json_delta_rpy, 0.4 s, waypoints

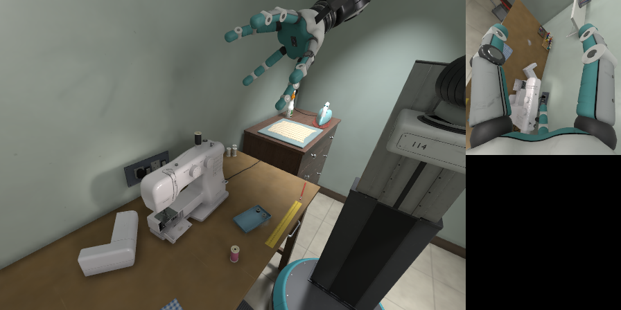R 424 -365 628, 79 -28 -54, -31 -95 3, 158, tips 0 -90 147, 85 -28 147, 53 73 147, -53 73 147, -85 -28 147. Camera 805 -138 676, -70 -51 -50, -62 78 7

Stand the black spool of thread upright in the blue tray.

{"arm": {"position": {"x": -7.1, "y": -15.1, "z": -7.7}, "rotation": {"roll": 3.8, "pitch": 1.3, "yaw": -3.5}, "grip": 0.96, "thumb": {"thumb_x": 0.0, "thumb_y": 7.0, "thumb_z": 0.0}, "index": {"index_x": -7.0, "index_y": 2.0, "index_z": 0.0}, "middle": {"middle_x": -4.0, "middle_y": -6.0, "middle_z": 0.0}, "ring": {"ring_x": 4.0, "ring_y": -6.0, "ring_z": 0.0}, "little": {"little_x": 7.0, "little_y": 2.0, "little_z": 0.0}}}
